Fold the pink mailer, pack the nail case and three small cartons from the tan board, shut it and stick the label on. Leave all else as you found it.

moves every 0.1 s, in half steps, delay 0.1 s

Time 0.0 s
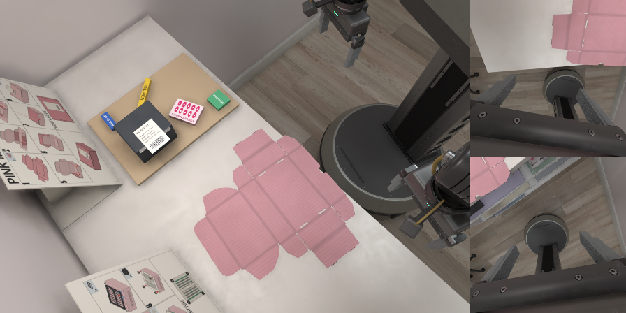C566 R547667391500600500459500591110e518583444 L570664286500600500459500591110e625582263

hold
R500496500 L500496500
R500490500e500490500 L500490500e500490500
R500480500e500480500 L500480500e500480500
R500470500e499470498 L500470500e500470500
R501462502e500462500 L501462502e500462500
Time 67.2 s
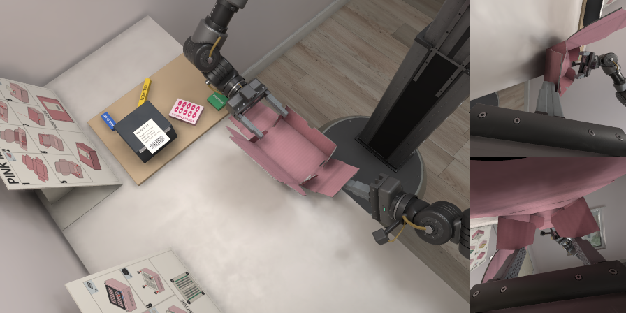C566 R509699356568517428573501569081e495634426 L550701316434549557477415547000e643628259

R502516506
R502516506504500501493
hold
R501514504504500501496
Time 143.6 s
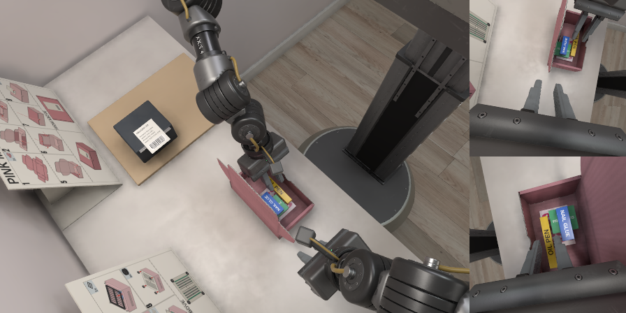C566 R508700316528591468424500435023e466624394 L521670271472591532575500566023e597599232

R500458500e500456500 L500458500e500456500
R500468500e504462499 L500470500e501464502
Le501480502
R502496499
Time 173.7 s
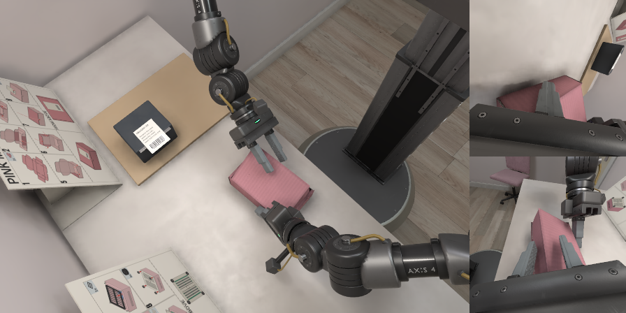C566 R509689323549547427434465433035e467617424 L497707301447567552453426547000e589632264

R498500499491500506500
hold
hold
R499500498501500502500
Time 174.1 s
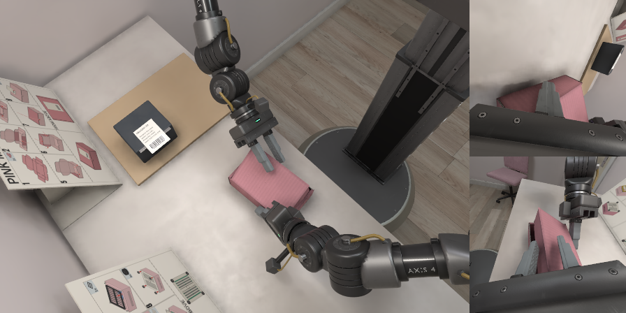C566 R509689323547546425435460435035e467618425 L497707301447567552453426547000e590632264

Re496496493
Le497494497
hold
hold
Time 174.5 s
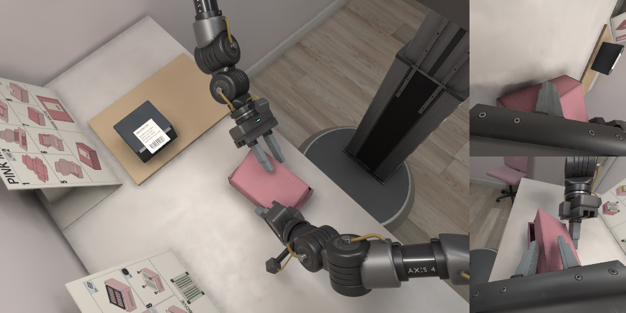C566 R509689323547546425436460435035e466617424 L497707301447567552453426547000e589631264

R502506501495500503500
R505510503489500507500
R505514505488500511500
R503514503488500511500
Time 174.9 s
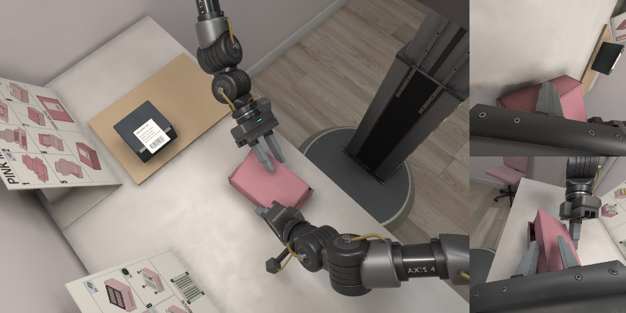C566 R509690323546544423437455436035e467618425 L497707301447567552453426547000e589631264

R503512503487502512500
R503512503488502509500
R503510503490500509500
R502508501492500508500
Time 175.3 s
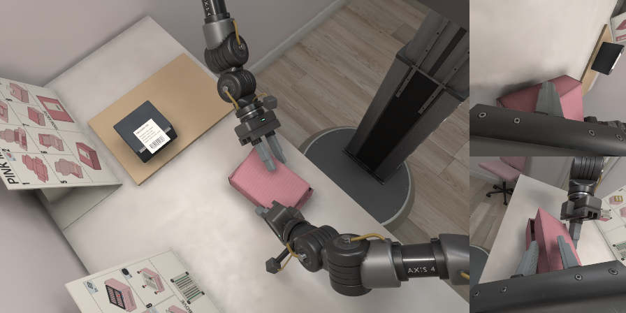C566 R510693324542541420440446441035e470621427 L497707301447567552453426547000e589631264

R502506499
hold
hold
hold
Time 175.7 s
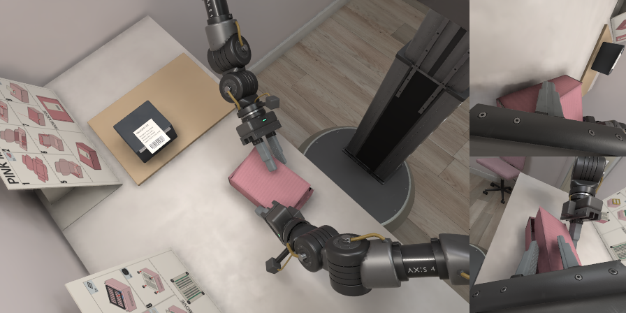C566 R510694324541541418442443442035e471622427 L497707301447567552453426547000e589631264

R499502498508500492500
R499504498518500483500
R500504500522500480500
R501504502522500482503
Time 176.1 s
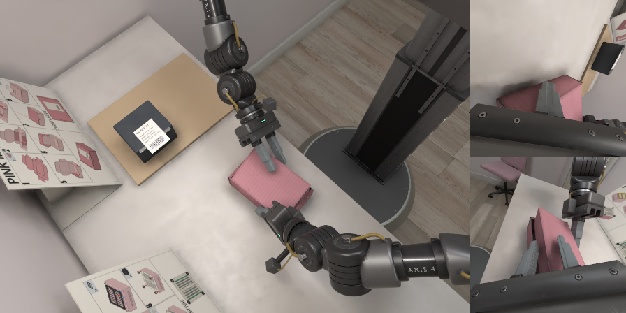C566 R510694324544543422438451438035e470622426 L497707301447567552453426547000e589631264

R503506505519500485500
R506506507515500488507
R509510512507494494500
R512510513498490501500
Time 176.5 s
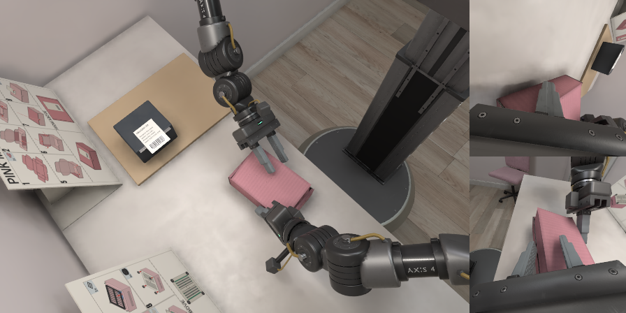C566 R511695325549547427434465433042e469620424 L497707301447567553453426547000e589632264

R509508510
R505504505499496502500
hold
hold
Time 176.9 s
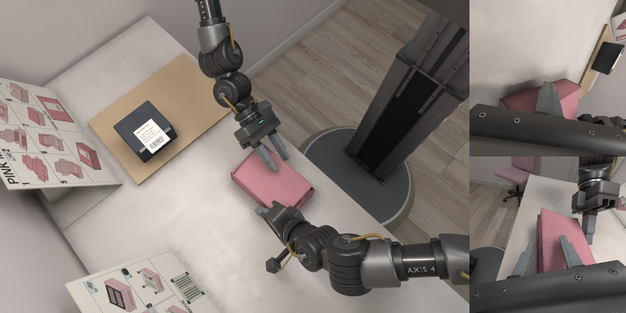C566 R512696327552547428438463431042e469620424 L497707301447567553453426547000e589631264

R500502500500500500506
R502504501501504498500
R505506503503508497500
R505508503503506497500
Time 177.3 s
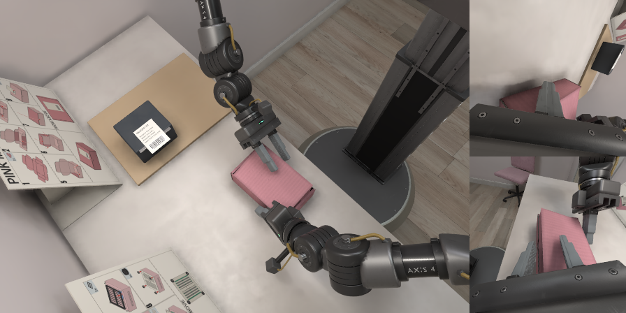C566 R512697327551547428437464432048e469621424 L497707301447567553453426547000e589631264

R505510503503502497500
R502512501
R502512501
R500512500
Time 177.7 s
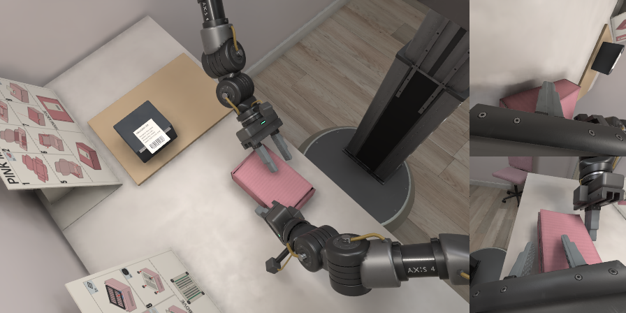C566 R513699327550547428435466432048e470622424 L497707301447567553453426547000e589631264

R500512500
R500512500
R500512500
R500510500
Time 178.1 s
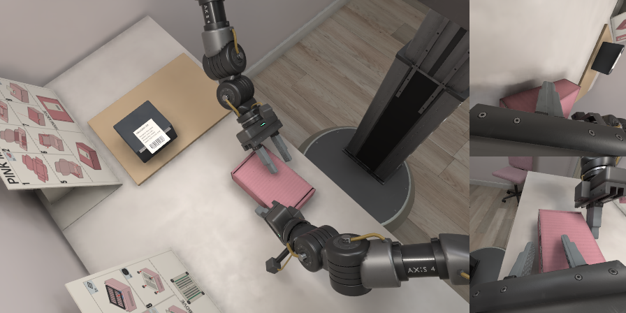C566 R513701327550547428435466432048e471623423 L497707301447567553453426547000e589631264

hold
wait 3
R502504499
R500506500
R500508500
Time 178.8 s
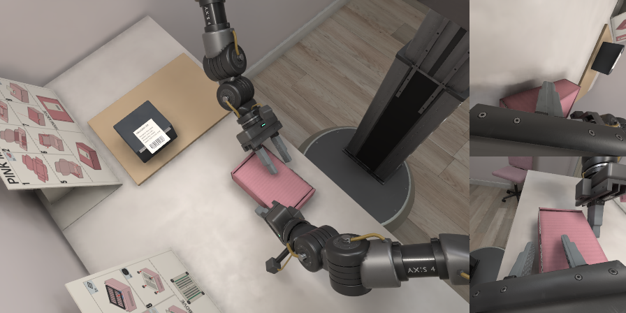C566 R513702327550547428435466432048e471624423 L497707301447567553453426547000e589631264

R501510502
R500500500
hold
hold
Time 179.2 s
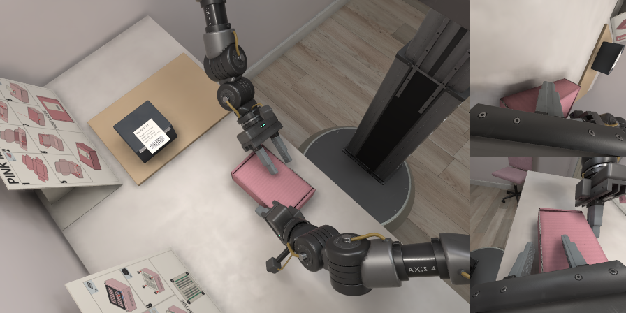C566 R513702327550547427435465433048e471624423 L497707301447567553453426547000e589632264

hold
hold
hold
R492460502500508492500 L506476490497504503500
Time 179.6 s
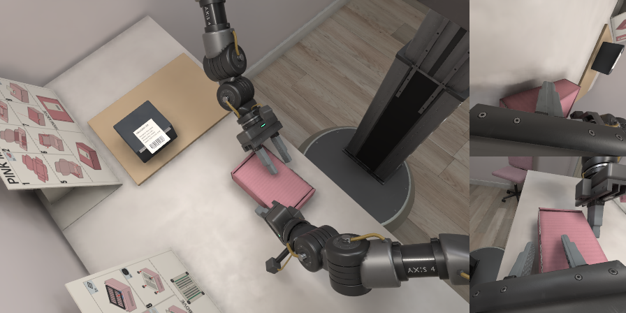C566 R513702327550547428435466432048e471624423 L497707301447567553453426547000e589631264

R483422505500516484497 L510454481493510504500
R467418509496530470500 L511446480487516507500
R457442511493540458495 L514456492484520510500
R450464515493548450500 L513470503483524513500
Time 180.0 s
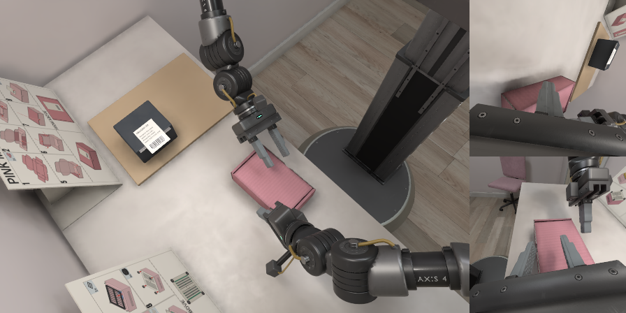C566 R510691328547542422425473440045e470620431 L499700299449568553458427553000e592628259

R444470515493548448500 L511478510481528513500
R444476515493548450500 L510486514479530514500
R442480515493550450496 L510490516477532514500
R444482515493550450500e539522539 L511492518477532514500
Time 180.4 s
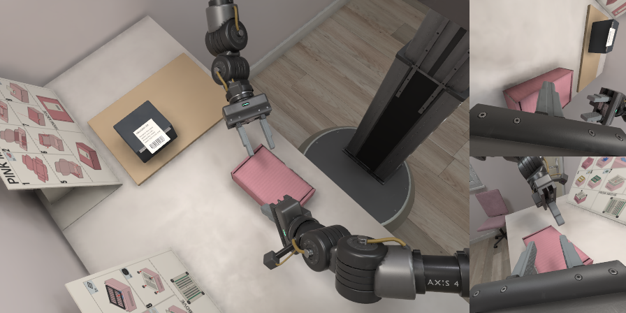C566 R499684331530524408405500469043e476624443 L501695300452570552476432569000e592625255

R444484517491548451500e538522534 L510492516477530516500
R442484517492548453500 L511492518479530514500
R441486518493550450495 L511492518479530514500
R441484518493550450500 L508490516477530514500
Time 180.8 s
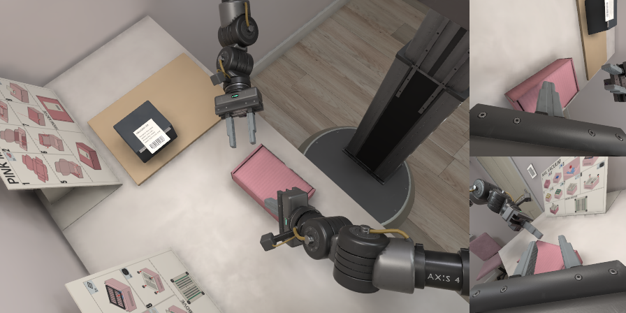C566 R486680335501512401407537504034e486629452 L503694304456574551502444583000e591621253

R443486521493548450500 L511494518477530516500e491482490
R443488521494548452500 L510492516477530516500
R442488521494548452496 L510492516479530514500
R443490521493548450500 L510492516479530514500
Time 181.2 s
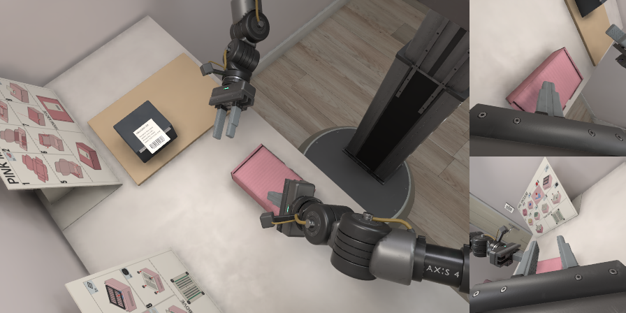C566 R476678339475512404427563527034e491631455 L505692307457576548522457588000e589619251

R444490523493550450500 L509492518477530514500
R444492525494550452500e513508503 L511492518477530514500
R444492525494548452496 L509492518477530514500
R446492524493548450500 L508492516479530514500
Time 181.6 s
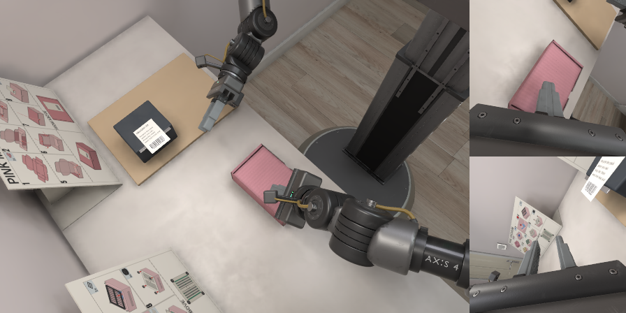C566 R465676343450521416465584542030e495633457 L507691310459580545544474586000e587616250

R447492526493548450500 L508492516479528514500
R449494526496548452500 L507490513481526513500
R451494525496546453496 L507494513483524513500
R462494520496538462500 L507496511486520510500
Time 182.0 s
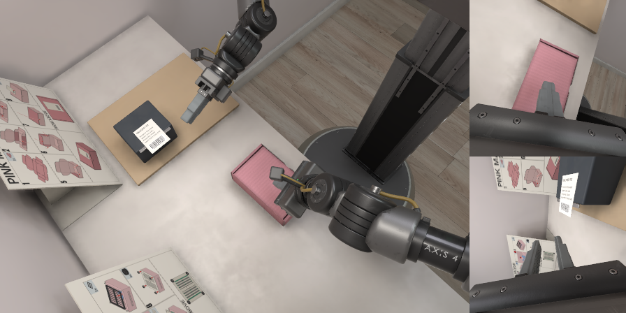C566 R453675349434540437515590541021e494634456 L509689313460582541564493577000e585613250

R472496518497528472500 L506496509487516507500
R484498510498516484500 L503496505493510504500
hold
hold
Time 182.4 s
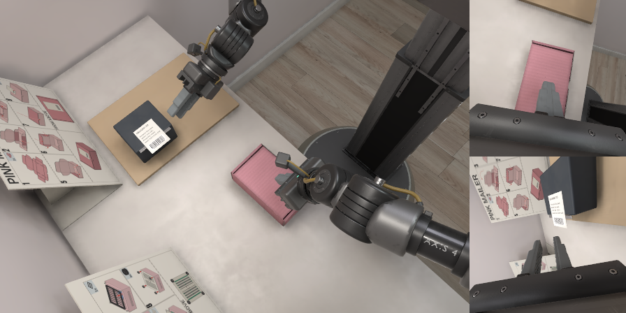C566 R447674352432550447537586534022e493633455 L510688315460583539571502570000e584612250

hold
hold
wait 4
R497518497490500509500
R492536494480500520500e533534485
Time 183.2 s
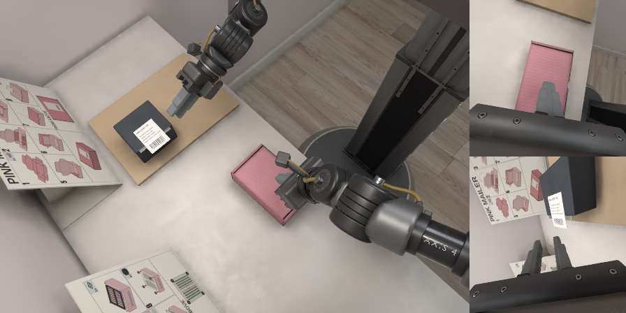C566 R448674352432550447537586534022e493633455 L510688315460583539571501570000e584612250

R492548494474500527500e546544478
R490542494475500529500e544544472
R493544496475500529500e549546465
R491542496474502527500e546546455 L502500501
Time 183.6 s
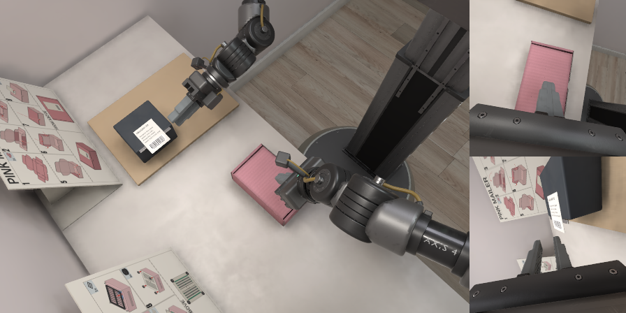C566 R446682351425530441522595521022e500640451 L510688315460583539571501570000e584612250

R488542493474502527500
R484540488476500525497
R478526479486500516500
R471514477494500508500
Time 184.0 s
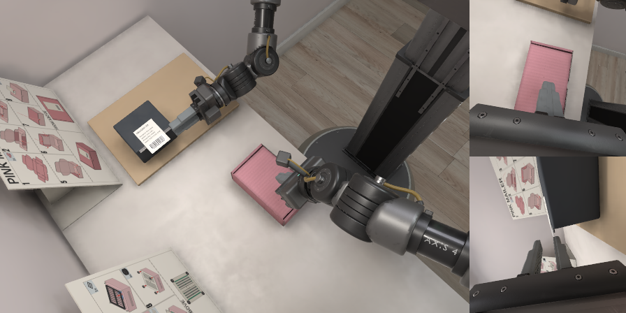C566 R443690350422505438503600503022e509649440 L510688315460583539571502570000e584612250

R471504477
R479502483
R489500490
hold
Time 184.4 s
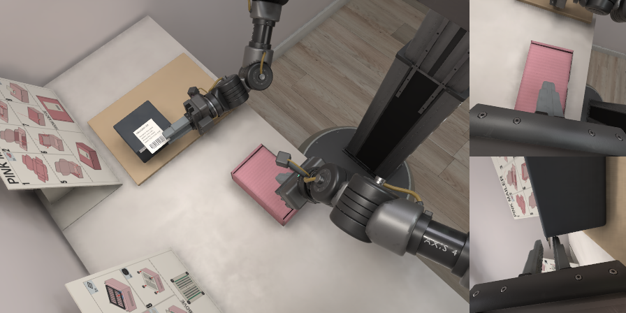C566 R438692345422500438500600500019e509651432 L510688315460583539571501570000e584612250

R500500500
R500500500500500500497
hold
hold
R500498500500500500497
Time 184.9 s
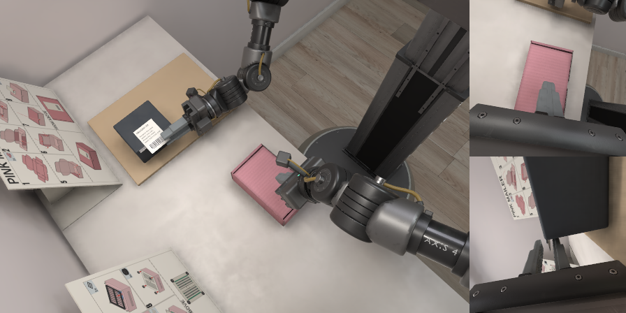C566 R437692345422500438500600500016e509651431 L510688315460583539571501570000e584612250

hold
R501500502500500500497
hold
R500500500500500500497
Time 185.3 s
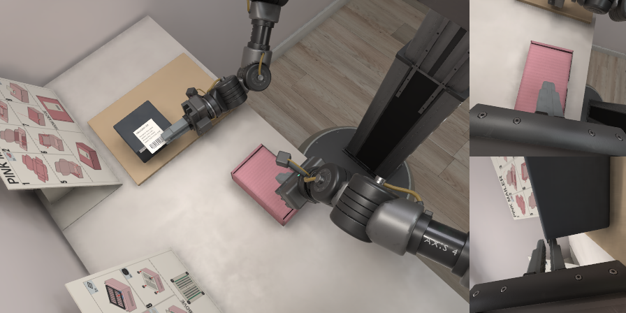C566 R437692345422500438500600500009e509651432 L510688315460583539571501570000e584612250

hold
R500500500500500500497
hold
hold
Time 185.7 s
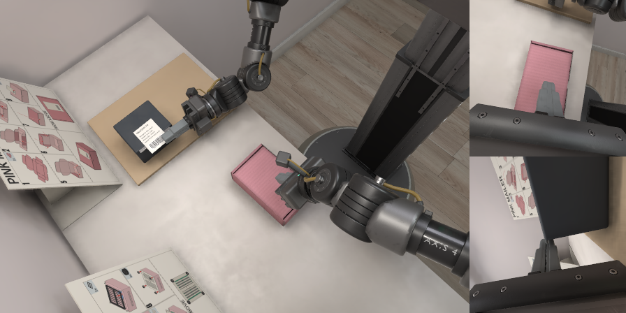C566 R437692345422500438500600500000e509651431 L510688315460583539571501570000e584612250

R505498497
R510494491
R516490483
R521484478
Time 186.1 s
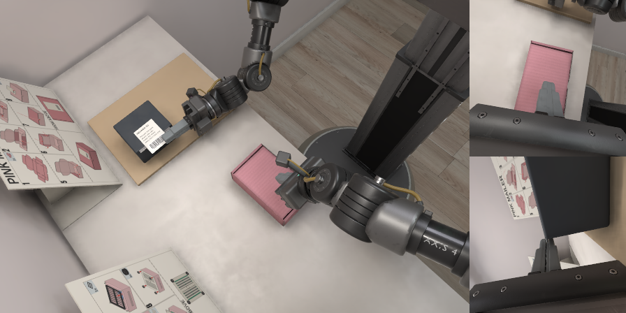C566 R438692344422500438500600500000e509651431 L510688315460583539571501570000e584612250

R531470467
R543458458502496499500e495496503
R552470464504478499500e476484527
R562488476508460500500e459470550
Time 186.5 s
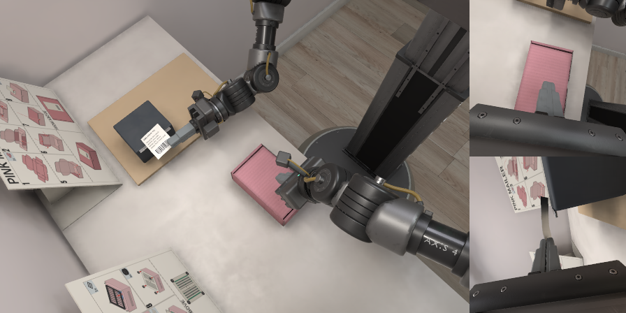C566 R444687338422501437500600501000e509652431 L510688315460583539571501570000e584612250

R569504486511448501500e452460560
R571506488513446501500e448454553 L498498501
R574508489512444499500e445452543
R576508489512444499500e445452533
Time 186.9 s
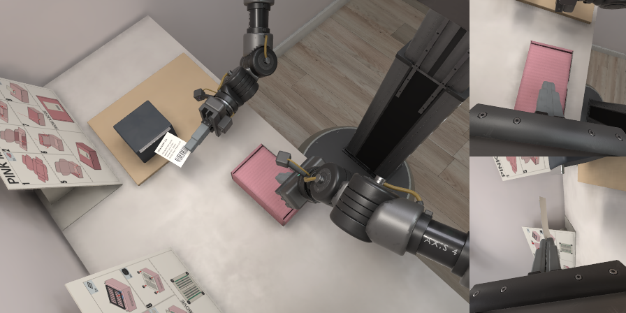C566 R457685334444506417499600507000e501645441 L510688315460583539571501570000e584612250

R574506489512444499500
R574506491512444499500
R575506493512444499500
R575508495512444499500
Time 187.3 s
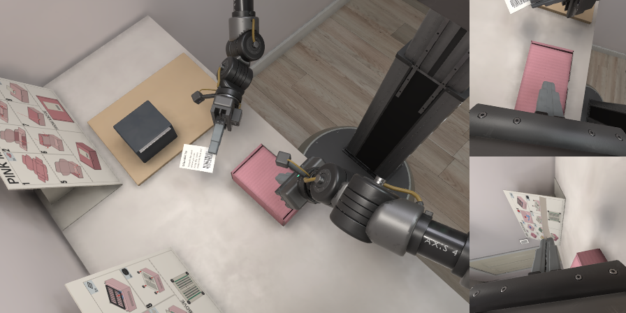C566 R472687331478513403495599515000e491636446 L510688315460583539571501570000e584612250

R573508495512442499500
R573508495512442499500
R574506497512444499500
R572506500513446501500e453468454
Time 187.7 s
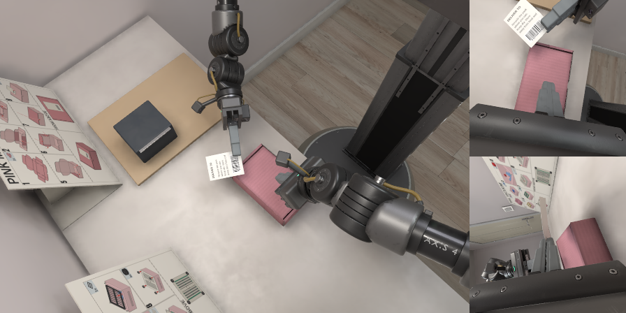C566 R487688330516521404489597520000e482629444 L510688315460583539571501570000e584612250

R573506502513444501500
R568506501512446499500
R556504502512454499500
R542504502508466500500
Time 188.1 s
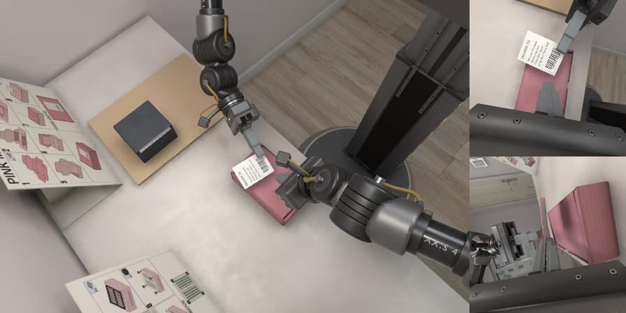C566 R503689330552529420481596522000e472623432 L510688315460583539571501570000e584612250

R521502503506480498500
R509500502502492499500
R500498500
hold
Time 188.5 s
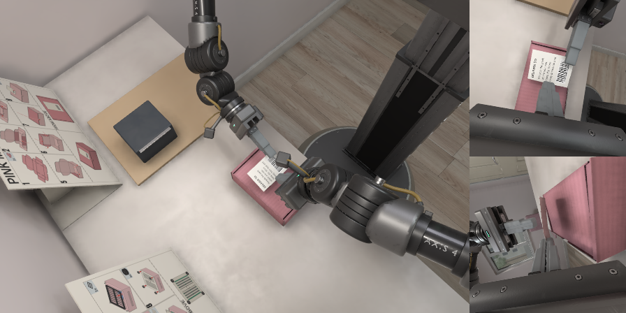C566 R507690330562531428478595523000e471622428 L510688315460583539571501570000e584612250

hold
R499516498 L495508505
R499530498 L488516511
R500534500 L485520514
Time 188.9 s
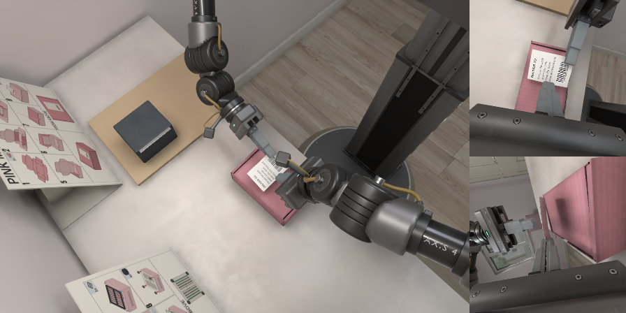C566 R507691330562531428478595522000e471622428 L510689315460583539571501570000e584612250

R499526502 L485518512
R501522502 L487518514
R500516500 L489520513e486506516
L492528508
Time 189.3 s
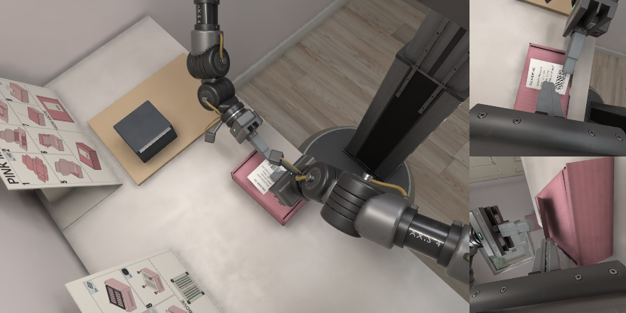C566 R507696330562531428478595522000e473625425 L507692318460583539571501570000e581614254

L495534503
L499534502
L500524500
L502514499
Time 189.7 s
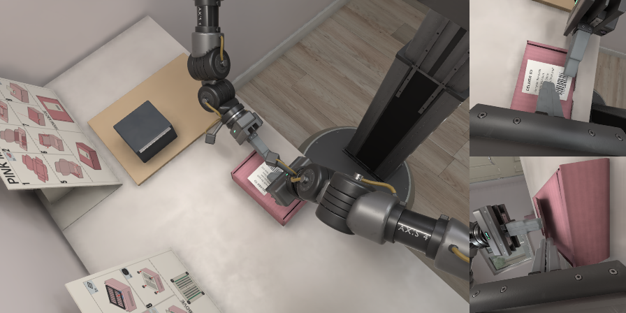C566 R507698330562531428478595522000e473626425 L505699319460583539571501570000e580617257

hold
R501500502
hold
hold
